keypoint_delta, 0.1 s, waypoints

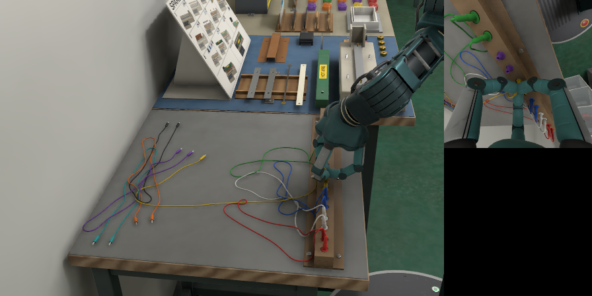R 170 638 870, -23 97 3, 33 11 -94, 0, tips 0 -8 135, 5 3 135, -9 5 135. Base. Camera 677, -3 54 84, 100 6 0

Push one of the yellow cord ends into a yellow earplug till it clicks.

R499507501501499504504500496t500515488i483490481m517488485 B500500500
